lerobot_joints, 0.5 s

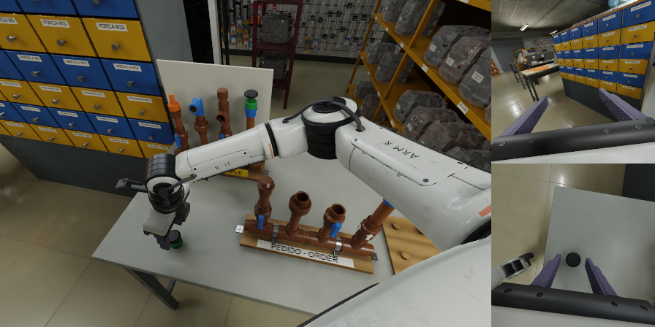R joints 80 10 -102 84 -104 64 24, 475 40 64, 13 16 -98, 80 -60 0, 61. L joints -38 21 40 134 -141 30 1, 416 485 243, 96 20 -21, 21 -98 0, 128. Torso joints 393. Base. Head -24 45. Camera 144 -33 604, 65 -29 -71, -41 -91 0
{"right_j1.pos": 79.6, "right_j2.pos": 10.4, "right_j3.pos": -102.3, "right_j4.pos": 84.1, "right_j5.pos": -104.3, "right_j6.pos": 64.1, "right_j7.pos": 24.4, "right_grip.pos": 48, "left_j1.pos": -38.0, "left_j2.pos": 20.8, "left_j3.pos": 40.1, "left_j4.pos": 133.8, "left_j5.pos": -141.1, "left_j6.pos": 29.7, "left_j7.pos": 1.0, "left_grip.pos": 100, "t1.pos": 392.8, "forward.pos": 0.0, "left.pos": 0.0, "turn_left.pos": 0.0, "pan.pos": -23.9, "tilt.pos": 45.1}

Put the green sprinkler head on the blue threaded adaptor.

{"right_j1.pos": 76.7, "right_j2.pos": 9.3, "right_j3.pos": -103.7, "right_j4.pos": 80.9, "right_j5.pos": -106.2, "right_j6.pos": 61.5, "right_j7.pos": 23.5, "right_grip.pos": 48, "left_j1.pos": -38.0, "left_j2.pos": 20.8, "left_j3.pos": 40.1, "left_j4.pos": 133.8, "left_j5.pos": -141.1, "left_j6.pos": 29.7, "left_j7.pos": 0.9, "left_grip.pos": 100, "t1.pos": 392.8, "forward.pos": 0.0, "left.pos": 0.0, "turn_left.pos": 0.0, "pan.pos": -23.8, "tilt.pos": 45.0}
